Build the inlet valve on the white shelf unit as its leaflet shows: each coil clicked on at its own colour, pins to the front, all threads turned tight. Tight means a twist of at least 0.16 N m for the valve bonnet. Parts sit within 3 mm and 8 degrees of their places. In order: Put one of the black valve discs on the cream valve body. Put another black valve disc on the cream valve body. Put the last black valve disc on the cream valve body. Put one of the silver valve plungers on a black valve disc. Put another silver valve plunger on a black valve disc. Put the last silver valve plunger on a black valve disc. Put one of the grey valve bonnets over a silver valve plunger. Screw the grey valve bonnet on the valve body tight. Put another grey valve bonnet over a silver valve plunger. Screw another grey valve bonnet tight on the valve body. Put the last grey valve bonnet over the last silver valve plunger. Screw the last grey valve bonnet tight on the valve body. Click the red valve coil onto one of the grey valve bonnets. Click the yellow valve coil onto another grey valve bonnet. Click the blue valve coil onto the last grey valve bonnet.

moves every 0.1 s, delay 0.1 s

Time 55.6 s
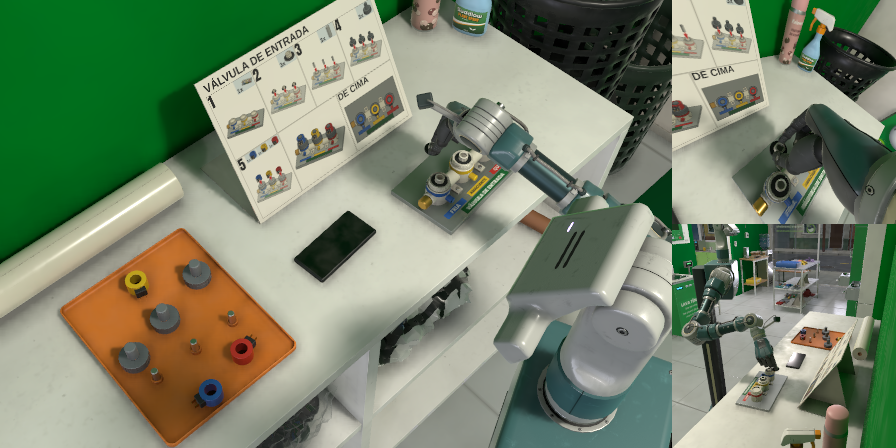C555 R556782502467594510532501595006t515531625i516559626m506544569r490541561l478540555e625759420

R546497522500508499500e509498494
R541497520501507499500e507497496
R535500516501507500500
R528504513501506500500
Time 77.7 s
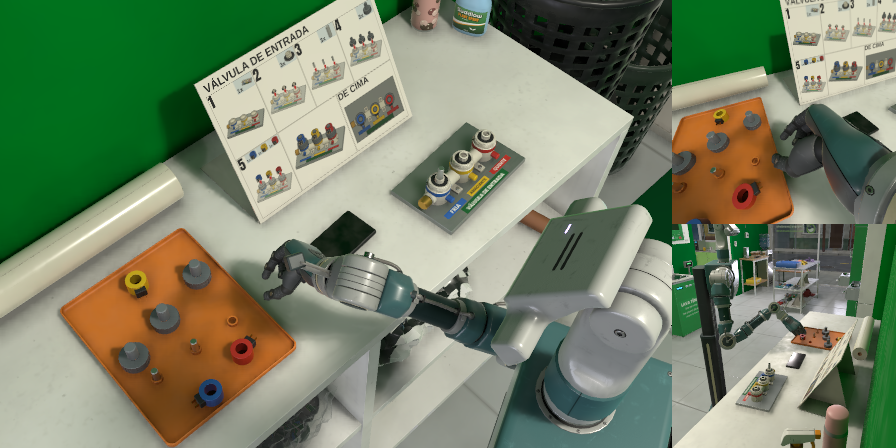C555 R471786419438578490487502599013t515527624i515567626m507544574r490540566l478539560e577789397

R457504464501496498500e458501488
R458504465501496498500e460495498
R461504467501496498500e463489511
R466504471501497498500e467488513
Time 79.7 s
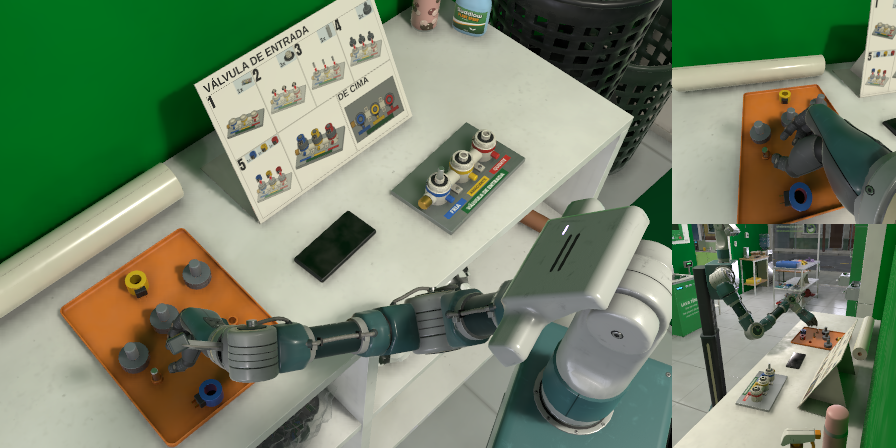C555 R438790392444582486477500597013t515527624i515567626m507544574r490540566l478539560e545780402

hold
R497503497
R494507497
R489512496
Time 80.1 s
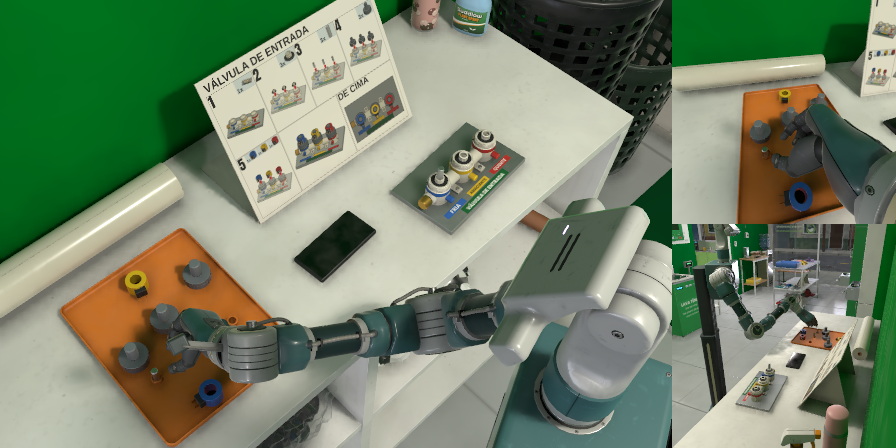C555 R437791392444582486477500597013t515527624i515567626m507544574r490540566l478539560e544780401

R487516496
R487516496
R489515496
R492512497
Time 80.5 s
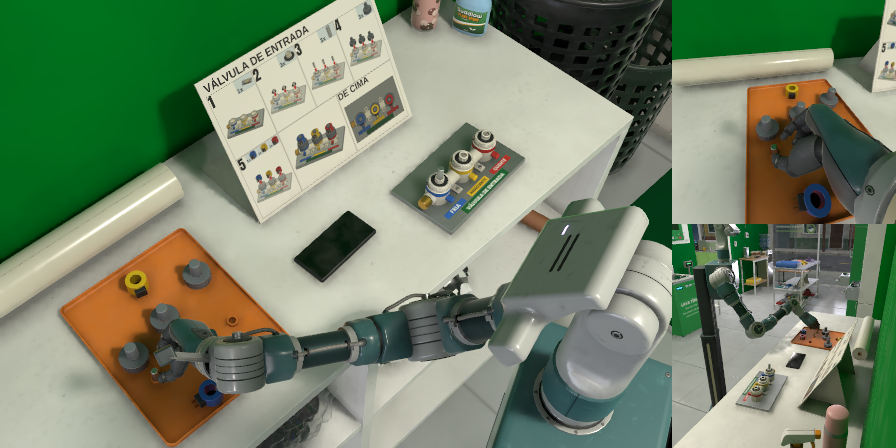C555 R432798391444582486477500597013t515527624i515567626m507544574r490540566l478539560e542780398

R495510497
R497507498
R498506498
R499503499
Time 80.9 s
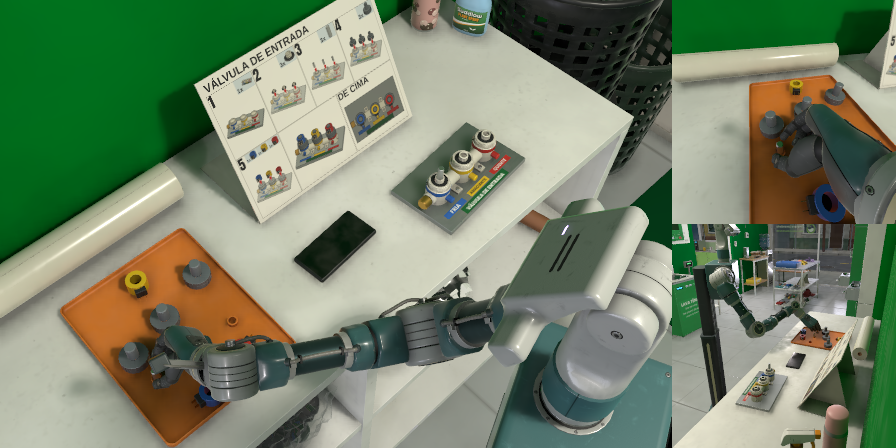C555 R430802390444582486477500597013t515527624i515567626m507544574r490540566l478539560e541780396

hold
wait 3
R500499499
R500498500t500503500i500497500e498497503
Rt500505500i500495500e498497503
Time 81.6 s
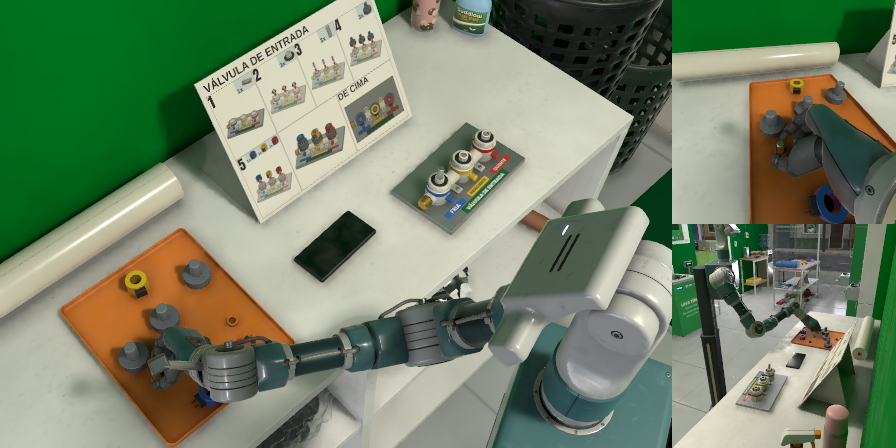C555 R429802390444582487477500597013t515527624i515567626m507544574r490540566l478539560e541779397

R500499499t500505500i500495500
Rt500505500i500494500
Rt500504500i501494500
Rt500504500i501494500
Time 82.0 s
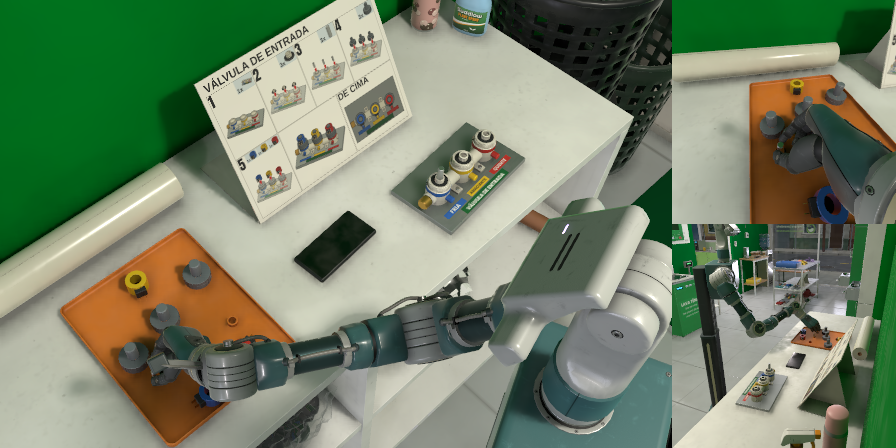C555 R429802390444582487477500597003t515534625i516560626m507544574r490540566l478539560e540779397

Rt500505500i501494500
Rt500504499i500496499r500500499
Rt501509497i501491496m500500498r500500497l501501498
Rt501514495i502486494m500500497
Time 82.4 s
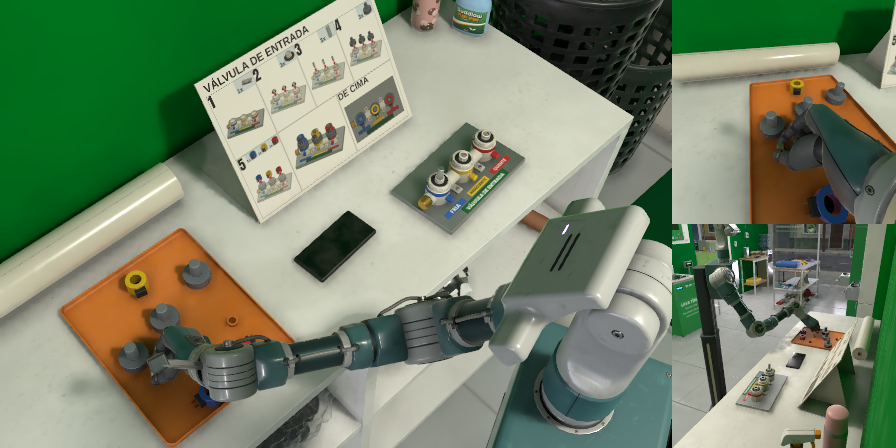C555 R429801390444582487477500597001t515535625i516557626m507544574r490540565l479539559e540779397

R501499499m500500497r500500497l501500497
R501494499t502515495i503485495m500500497r500500497l501500497
R501488499m500500497r500500497
R502479500m500500497r500500497l500500498
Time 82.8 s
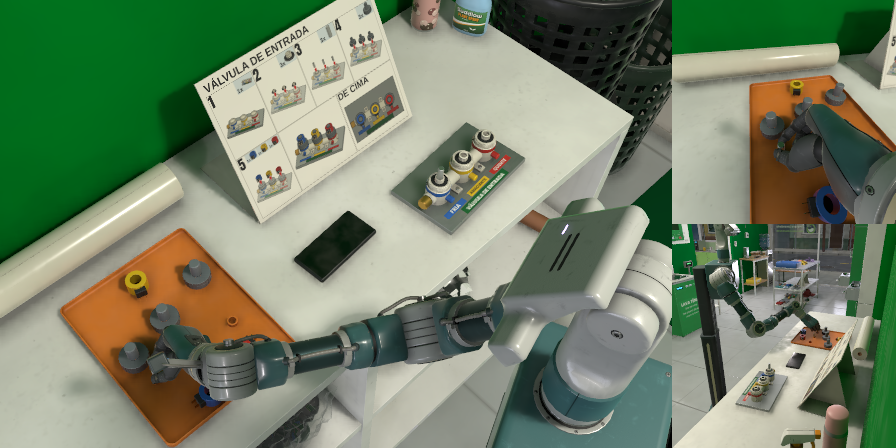C555 R429799390444582487477500597000t515536624i517557626m507544570r490540561l479540556e540779397

R507474503500501500500m500500497r500501497l500500498
R519475513500504500500e506496518
R531481523500506500500m500500497r500501497l500501498e517498525
R540488530500507500500e527502525
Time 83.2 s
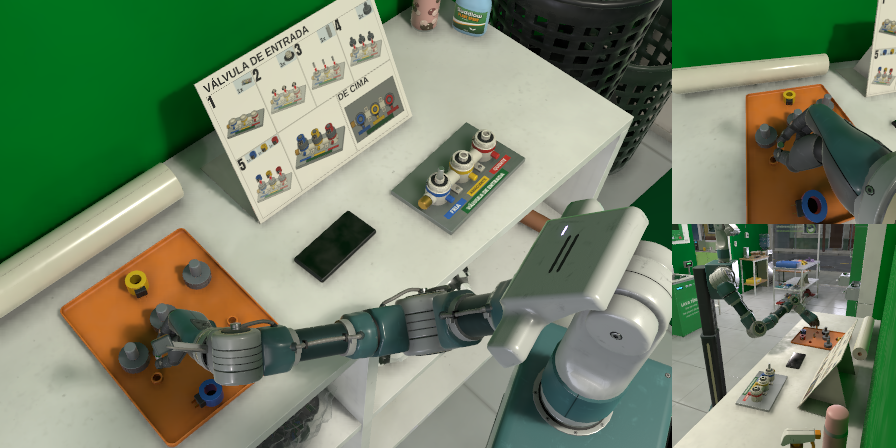C555 R436790396443582489481500598000t515536624i517557626m507544566r490541558l479540553e543778403

R544492532500508500500m500500497r500501498l500501498e533504521
R545494532501508500500
R545494533501508499500
R545495533500508499500m500501499r500502499l500501499
